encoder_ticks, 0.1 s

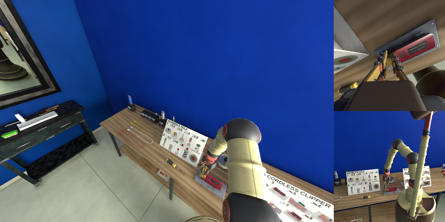R joints 25 18 45 96 1 22 45, 462 -202 68, -1 1 -100, -94 -33 1, 13. Torso joints 306. Base. Camera 64 175 1013, 80 -13 -59, -16 -99 0
2335,2250,2555,3143,2054,2297,2560,13,306,0,0,2048

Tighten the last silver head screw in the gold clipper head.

2331,2250,2554,3141,2048,2297,2240,14,306,0,0,2048
